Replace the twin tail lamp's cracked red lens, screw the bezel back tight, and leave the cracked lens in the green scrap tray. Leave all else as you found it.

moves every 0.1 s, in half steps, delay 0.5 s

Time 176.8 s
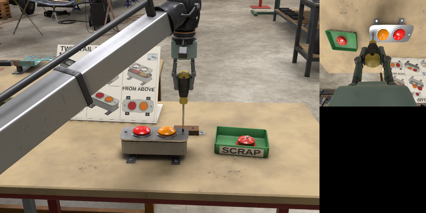C523 R516589502500600500404500528031e501540484

R501506506500658500500
R501506506500658500500
R503506506500658500500
R503506506500658500500
R504506504500658500500
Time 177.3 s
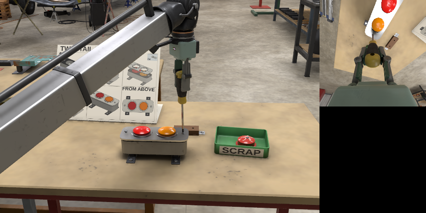C523 R515589503500600500480500598031e500540485

R504506504500658500500
R506506501500658500500
R506506501500658500500
R506506501500650500500
R504506500500608500500
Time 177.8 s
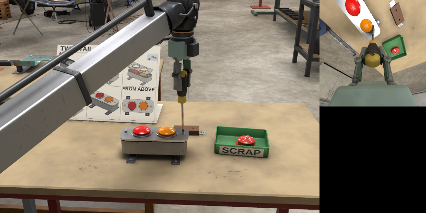C523 R516589504500600500578500563031e500540486

R502506500500562500500
hold
hold
hold
hold
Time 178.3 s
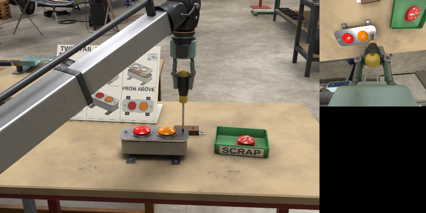C523 R517589504500600500594500466031e501540486

R502498500
R502490500500492500500
R500488500500452500500
R496490500500406500500
R494496499500368500500
R494500499500352500500
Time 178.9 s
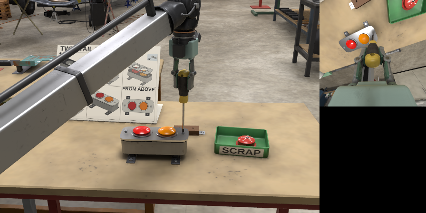C523 R517589504500600500590500456031e501540486

R494498497500346500500
R496498496500346500500
R496500496500344500500
R497500494498344500500
R499500494500344500500
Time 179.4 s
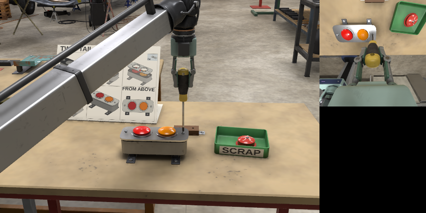C523 R516588504500600500599500516031e500538486

R499500494500344500500
R501500494500344500500
R501498494500344500500
R503498494500344500500
R506498495500344500500
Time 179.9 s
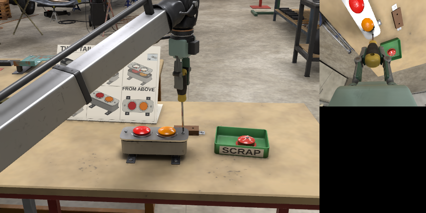C523 R515588503500600500532500595031e500538485

R506500497500344500500
R506500499500346498500
R506500499500346498500
R506500501500344498500
R504500502500344500500
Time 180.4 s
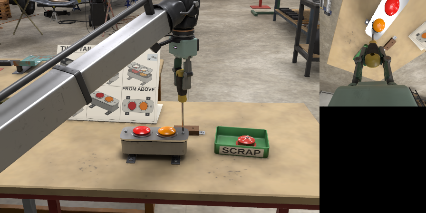C523 R516587502500600500430500572031e500538484

R504500504500344500500
R504500504500344500500
R503500506500352500500
R502508504500392500500
R500514502500448500500
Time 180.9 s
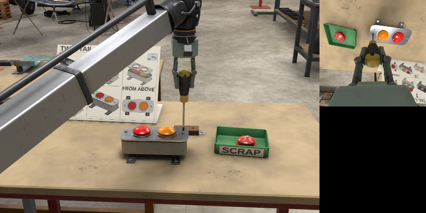C523 R517588502500600500404500472031e501538484

R500514498500526500500
R498508496500590500500
R498506496500632500500
R496506496500650500500
R496506498500654500500
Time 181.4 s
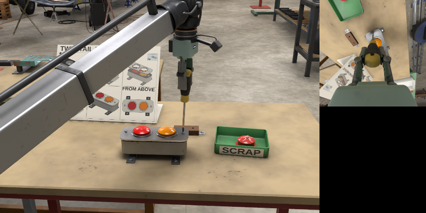C523 R518589503500600500461500408031e502539485

R494506499500656500500
R494506501500658500500
R494506501500658500500
R496506502500658500500
R496506502500658500500
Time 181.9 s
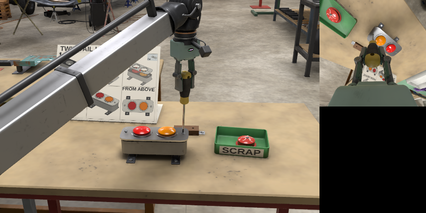C523 R517589502500600500407500463031e501540484

R496506504500658500500
R496506504500658500500
R499506506500658500500
R501506506502658500500
R501506506502658500500
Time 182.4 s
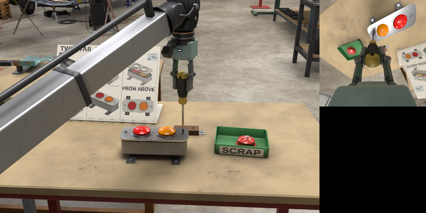C523 R516589502500600500424500565031e500540484

R503506506502658500500
R505506506500658500500
R505506506500658500500
R506506503500658500500
R506506503500658500500
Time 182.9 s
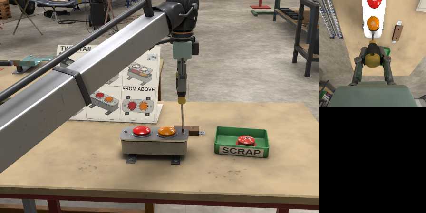C523 R515589503500600500523500597031e500540485

R506506501500658500500
R506506501500650500500
R506506499500610500500
hold
R502506500
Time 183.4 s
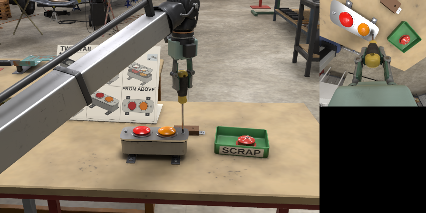C523 R516589504500600500597500524031e500540486

R500506500500508500500
hold
hold
hold
R500498500
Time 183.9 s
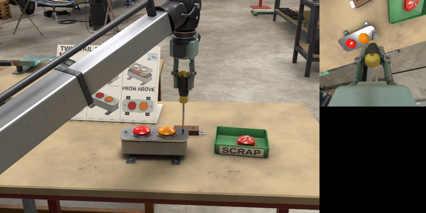C523 R517589504500600500590500457031e501540486

R500490500500494500500
R498488500500452500500
R496490498500406500500
R496496498500368500500
R496500498500352500500
R496498496500346500500
R496498496500344500500
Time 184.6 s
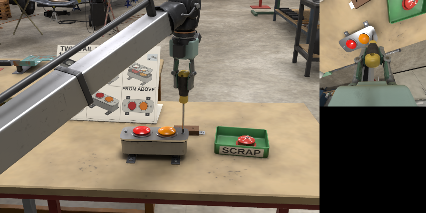C523 R517589504500600500591500458031e501539486

R495500494500344500500
R497500494500344500500
R499500494500344500500
R501498494500344500500
R501500494500346500500
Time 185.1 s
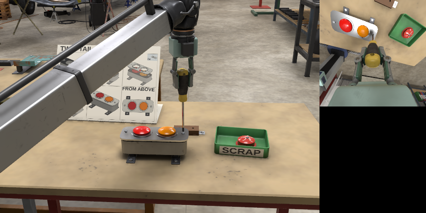C523 R516588504500600500588500547031e500538486

R501500494500346500500
R504500496500344500500
R504500498500344500500
R506500497500344500500
R506500499500344498500
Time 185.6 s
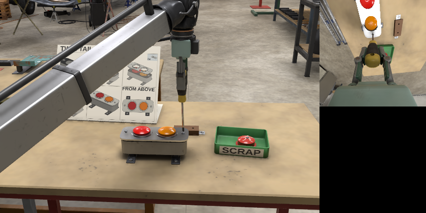C523 R515588503500600500499500600031e500538484

R506498499500344498500
R506498501500344498500
R504498502500344500500
R504500504500344500500
R503500506500344500500
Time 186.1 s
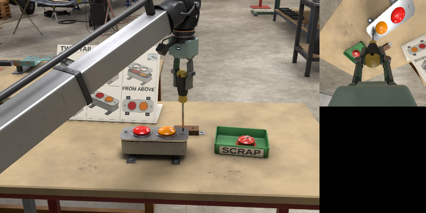C523 R516588502499600500411499546031e501539484

R503502506500352500500
R502508504500394500500
R500514502500448500500
R500514498500526500500
R498508496500588500500
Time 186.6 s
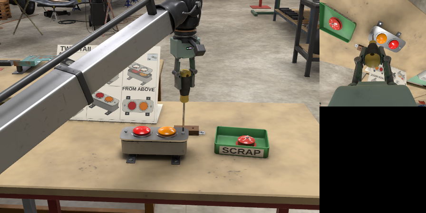C523 R517588502500600500418500442031e502538484

R498506496500632500500
R498506496500650500500
R496506496500656500500
R496506498500656500500
R494506499500658500500
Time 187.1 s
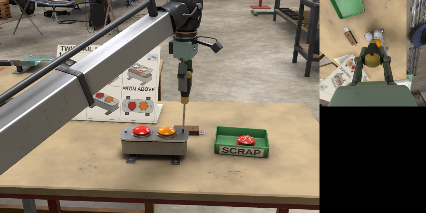C523 R518589503500600500452500412031e502540485

R494506501500658500500
R494506503500658500500
R496506502500658500500
R496506504500658500500
R496506504500658500500
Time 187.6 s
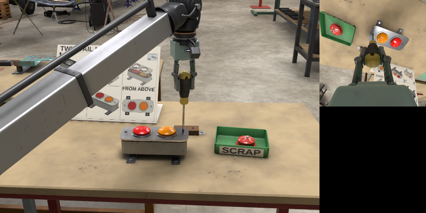C523 R517589502500600500400500495031e501540484

R499506506500658500500
R499506506500658500500
R501506506500658500500
R503506506500658500500
R505506506500658500500
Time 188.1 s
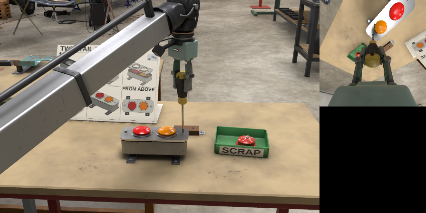C523 R515589502500600500450500586031e500540484

R504506504500658500500
R504506504500658500500
R506506501500658500500
R506506501500658500500
R506506499500650500500
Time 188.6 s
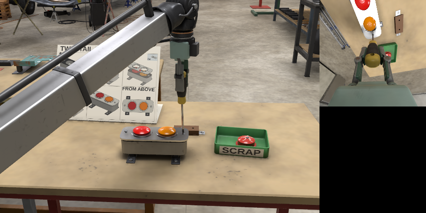C523 R515589503500600500553500585031e500540486

R504506500500608500500
R502506500500562500500
hold
hold
hold
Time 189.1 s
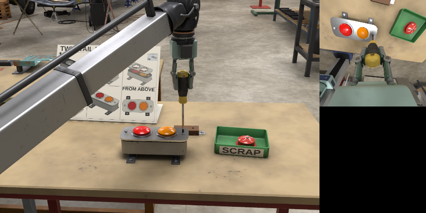C523 R516589504500600500600500492031e501540486

hold
R500498500
R500490500500494500500
R498488500500452500500
R496490498500406500500
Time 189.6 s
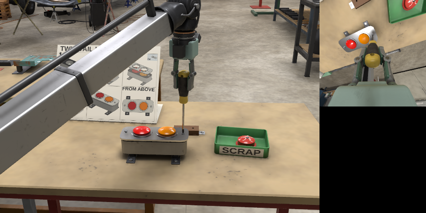C523 R517589504500600500590500456031e501540486

R496496498500368500500
R496500498500352500500
R496498496500346500500
R496498496500344500500
R495500494500344500500
R497500494500344500500
